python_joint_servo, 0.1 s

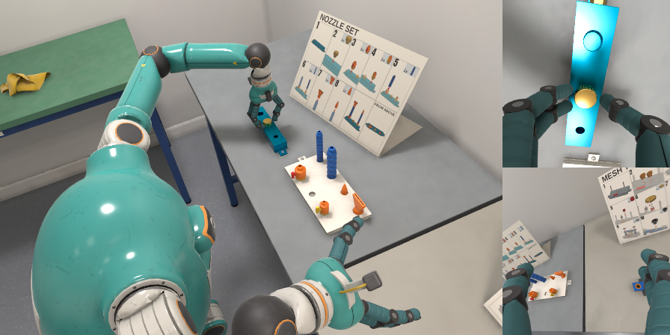R joints 25 79 51 139 -90 89 -26, 387 -320 329, 83 25 -50, 2 -91 -42, 126, tips 0 -75 146, 12 74 147, -12 74 147. L joints 73 87 -53 100 -86 88 37, 472 395 54, 1 0 -100, 100 8 1, 32, tips 0 25 145, 12 -24 146, -12 -24 147. Torso joints 447. Base. Camera 175 -558 885, 15 68 -72, 92 -36 -14
right.servo_j([0.439, 1.385, 0.894, 2.422, -1.565, 1.547, -0.451])
right.gripper.move(0.126)
right.move_thumb(0.000, -0.075, 0.146)
right.move_index(0.012, 0.074, 0.147)
right.move_middle(-0.012, 0.074, 0.147)
left.servo_j([1.276, 1.518, -0.927, 1.747, -1.500, 1.541, 0.639])
left.gripper.move(0.032)
left.move_thumb(0.000, 0.025, 0.145)
left.move_index(0.012, -0.024, 0.146)
left.move_middle(-0.012, -0.024, 0.147)
torso.move(0.447)
base.move(0.000, 0.000, 0.000)

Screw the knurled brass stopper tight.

right.servo_j([0.435, 1.381, 0.888, 2.424, -1.570, 1.545, -0.452])
left.servo_j([1.291, 1.518, -0.958, 1.738, -1.493, 1.527, 1.117])
left.move_index(0.012, -0.023, 0.146)
torso.move(0.448)
